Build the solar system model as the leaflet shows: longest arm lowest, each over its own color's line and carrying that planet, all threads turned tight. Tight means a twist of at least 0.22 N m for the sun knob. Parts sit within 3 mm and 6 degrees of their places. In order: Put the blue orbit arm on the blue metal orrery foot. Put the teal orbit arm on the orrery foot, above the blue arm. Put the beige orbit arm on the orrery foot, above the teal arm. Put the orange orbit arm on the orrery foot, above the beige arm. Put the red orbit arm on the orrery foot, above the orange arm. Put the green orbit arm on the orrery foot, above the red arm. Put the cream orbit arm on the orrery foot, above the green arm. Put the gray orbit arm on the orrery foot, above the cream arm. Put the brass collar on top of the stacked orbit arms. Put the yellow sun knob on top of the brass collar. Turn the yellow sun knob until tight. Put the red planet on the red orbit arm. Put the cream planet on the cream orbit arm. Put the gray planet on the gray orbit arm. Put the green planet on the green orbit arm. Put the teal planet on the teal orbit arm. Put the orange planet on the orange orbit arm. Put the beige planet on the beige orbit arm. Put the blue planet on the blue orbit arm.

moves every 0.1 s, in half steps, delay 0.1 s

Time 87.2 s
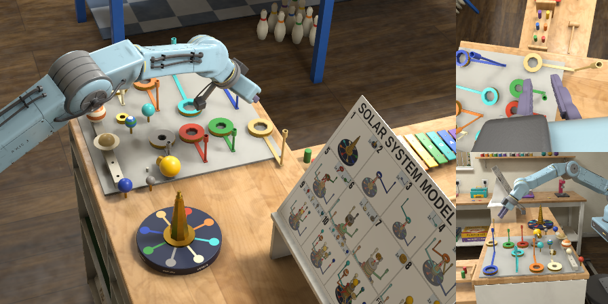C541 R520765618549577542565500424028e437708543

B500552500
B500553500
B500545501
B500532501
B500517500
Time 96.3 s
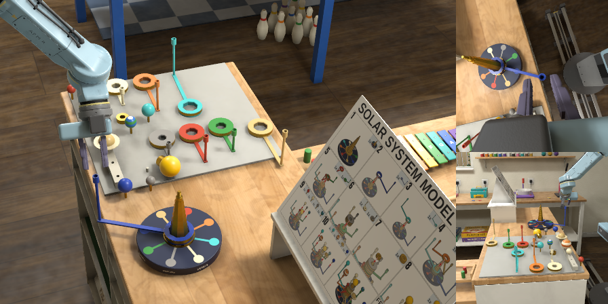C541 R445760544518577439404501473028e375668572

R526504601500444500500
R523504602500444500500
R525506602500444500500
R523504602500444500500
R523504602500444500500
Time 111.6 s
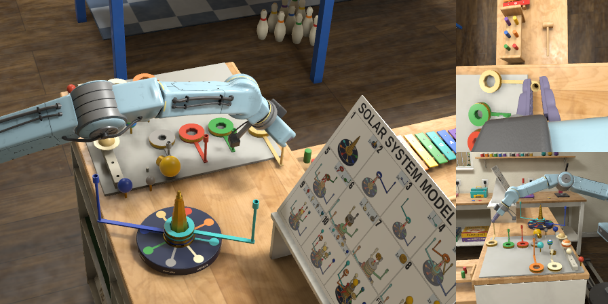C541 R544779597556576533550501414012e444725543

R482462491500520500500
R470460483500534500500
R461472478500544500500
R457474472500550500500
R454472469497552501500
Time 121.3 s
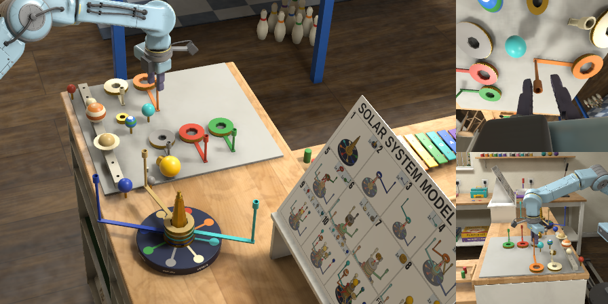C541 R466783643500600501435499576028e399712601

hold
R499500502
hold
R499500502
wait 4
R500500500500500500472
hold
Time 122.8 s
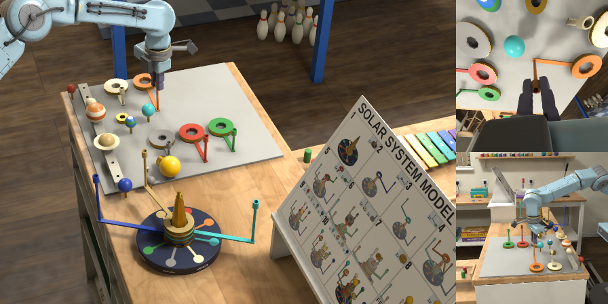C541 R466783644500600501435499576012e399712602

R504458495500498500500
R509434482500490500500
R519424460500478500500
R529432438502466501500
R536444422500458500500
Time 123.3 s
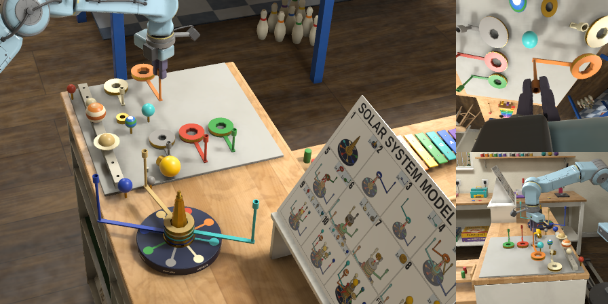C541 R469769638500600501426499567012e399706597

R541456415499454502500
R542460413499450502500
R542460411500452500500
R541458409500452500500
R542458411499452502500
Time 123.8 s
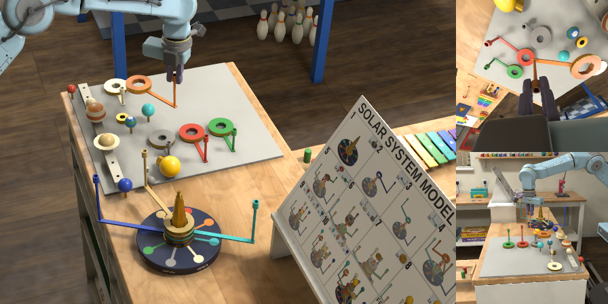C541 R480757614500600501404500529012e406694583

R542460411499450502500
R542462413500450500500
R542460411502450501500
R541460410502452501500
R542460411500452500500
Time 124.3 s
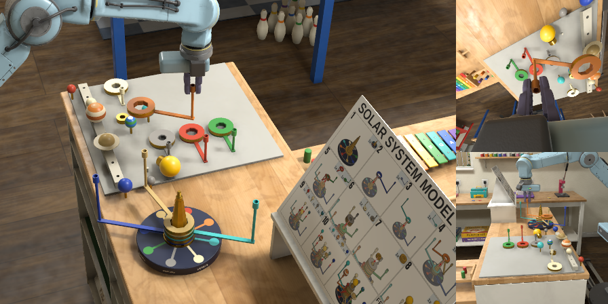C541 R492747590500600501402500483012e413689567

R542458411500450500500
R542462413500452500500
R542462413500452500500
R541460410502450501500
R542478413502452501500
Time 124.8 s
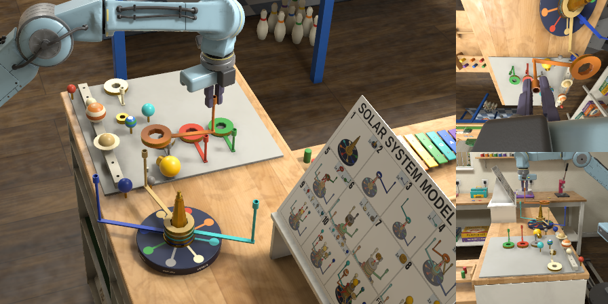C541 R503735566500600501420501440012e422689552

R538508418500454500500
R531536437500464500500
R516554467500482500500
R503548491500494500500
R498524499
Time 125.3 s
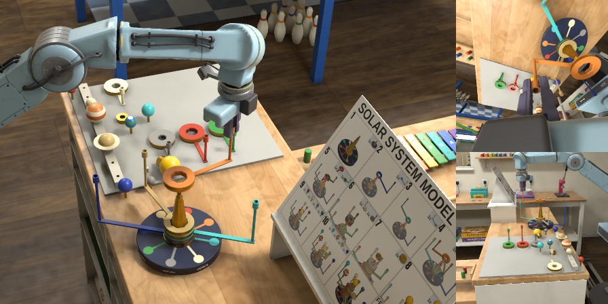C541 R511742550500600502442502419012e430695541

hold
hold
hold
hold
R501524498497498501500
R499550497496496501500
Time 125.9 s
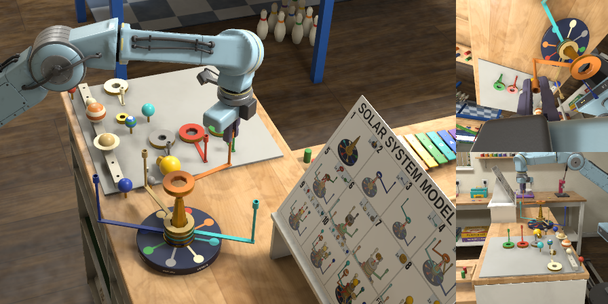C541 R511743550500600502442502419012e430694541

R500568500
R498570499
R500566500
R499556502
R498540499
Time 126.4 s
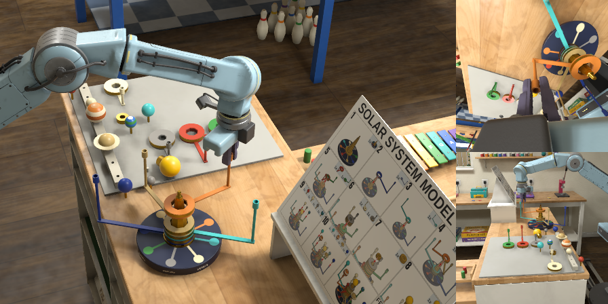C541 R511760550500600500443500418012e431696542

R500526500
R500520500
R500518500
R500510500
R498504499
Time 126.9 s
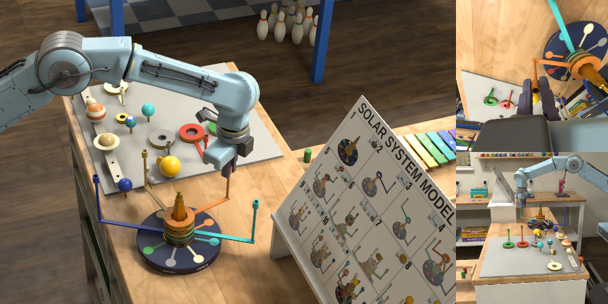C541 R511768550500600500443500418012e432698543

hold
hold
hold
R500500500500500500516
hold
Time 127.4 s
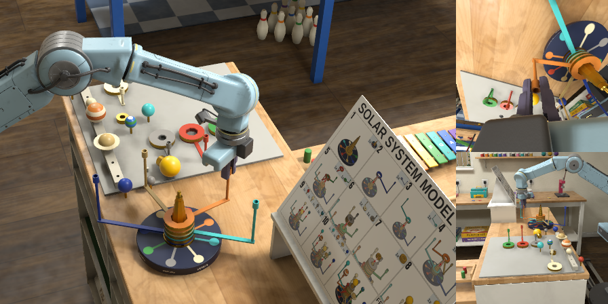C541 R511769550500600500443500418012e432698543

hold
hold
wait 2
R502496501
R503490503
R503476510
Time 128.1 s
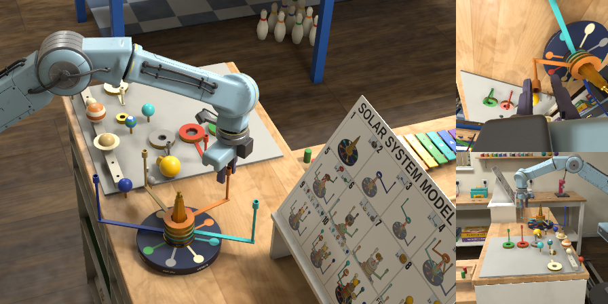C541 R511768550501600500443500418028e432698543

R498456516
R491462537500502500500
R482494568500504500500
R478520592500504500500
R476526598500504500500
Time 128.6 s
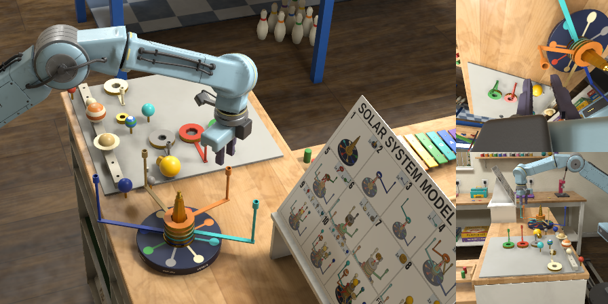C541 R509762558500600500442500419028e430697547

R475524595502504501500
R476526598502504501500
R476526596500506500500
R476526598500506500500
R479528582
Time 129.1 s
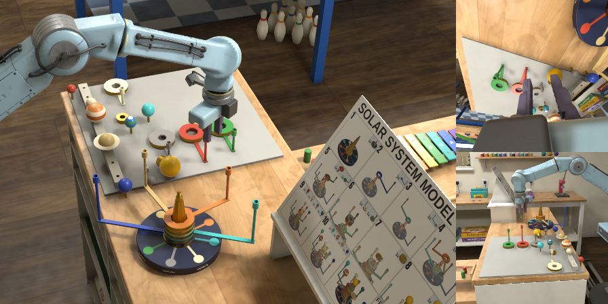C541 R502769585500600501438501421028e427700561

R485536554502502501500
R491532531
R495518513
hold
hold
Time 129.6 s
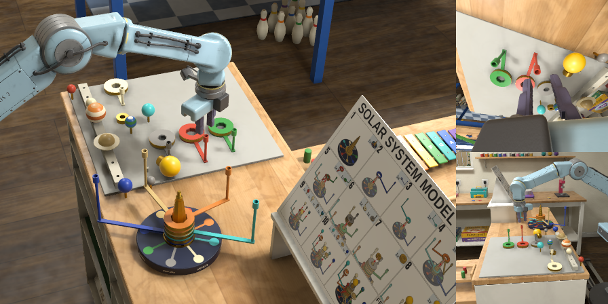C541 R499776598499600501437501423028e426705568

hold
hold
R501516498
R501534496
R501542498500502500500
R500536500
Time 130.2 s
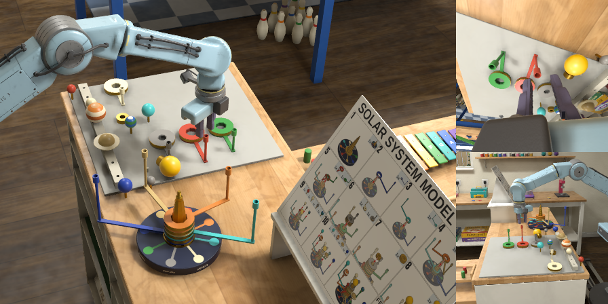C541 R499780598500600501437501423028e426706568

R498528499
R497522497
R499512497
hold
hold
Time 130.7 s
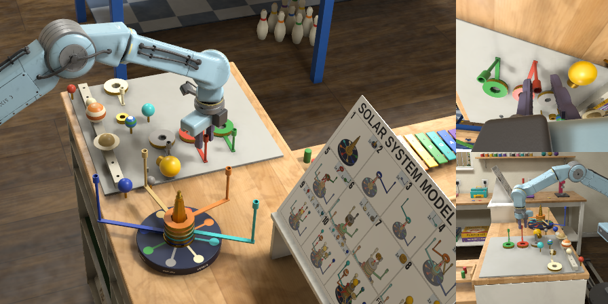C541 R499787597500600501436501423028e427708569

hold
hold
R500500500500500500472
hold
hold
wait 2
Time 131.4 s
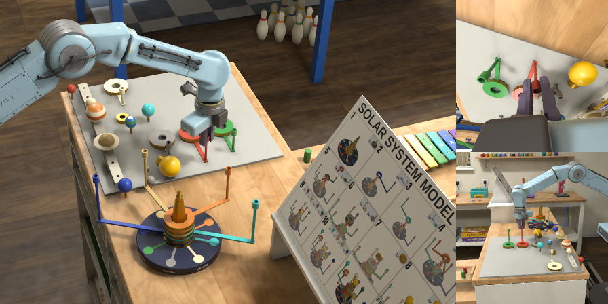C541 R499787597500600502436501423013e427708569

hold
R500484500500498500500
R501456498500496500500
R498430493500486500500
R495418483500470500500
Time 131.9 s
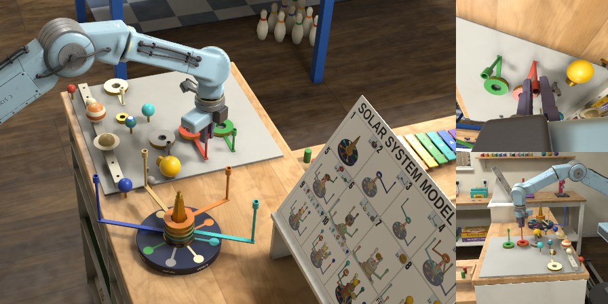C541 R499784597500600501437501422012e427706568

R494424476500458500500
R494438470500450500500
R492450468500444500500
R492456469499444502500
R491454471499444502500
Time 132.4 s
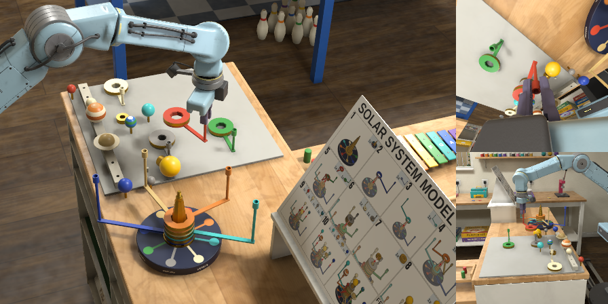C541 R497765592500600501468501405012e423695561

R491456471500446500500
R492456469500444500500
R494456470500446500500
R492454469501444503500
R492454469501444503500
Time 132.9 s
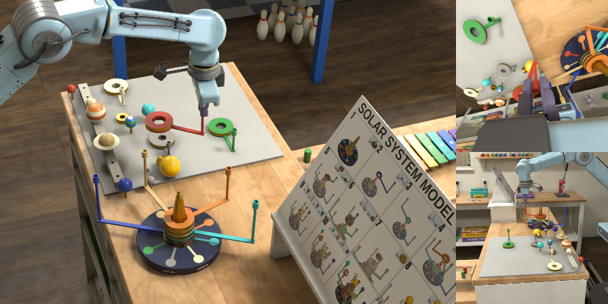C541 R495753583500600500520500402012e420687553

R492454469500444500500
R492456469500446500500
R492456469500444500500
R492456469502444501500
R492454469502444501500
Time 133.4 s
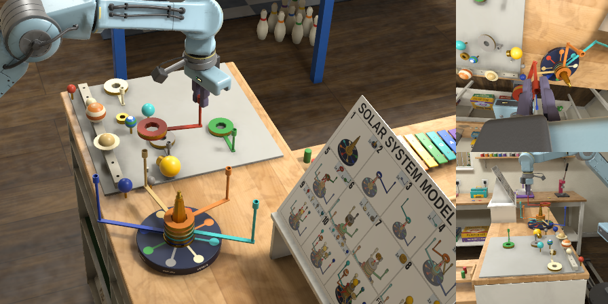C541 R493740574500600500570500429012e417681545

R492454469499444502500
R494456470499444502500
R492456469500444500500
R492462469502446501500
R492468469502444501500
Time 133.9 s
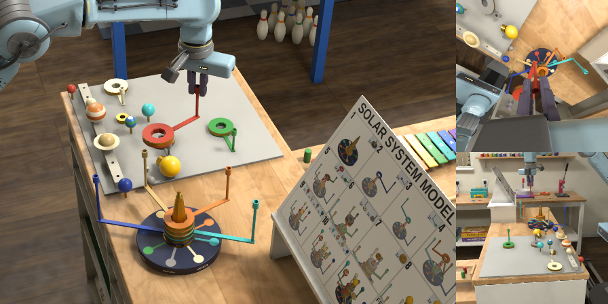C541 R490728566500600500597500474012e414677538

R491490471500444500500
R491516471500446500500
R492548474499454502500
R496582482499466502500
R497594490500480500500
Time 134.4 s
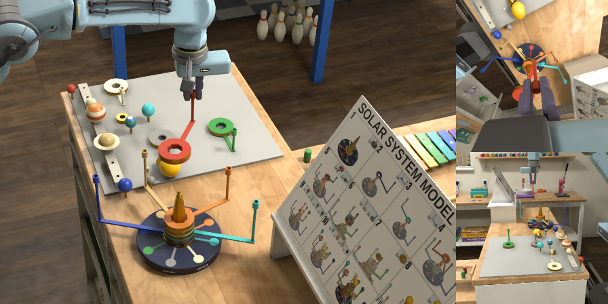C541 R488729558500600501597500524012e411674531

R497584497500492500500
R497558497
R500524500500500500500
R500504500
hold
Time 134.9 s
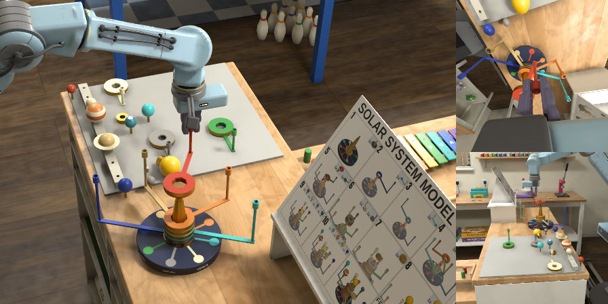C541 R488747557500600501594500533012e414676529

hold
hold
R498528499498500499500
R498558499
R500576500
R501574498
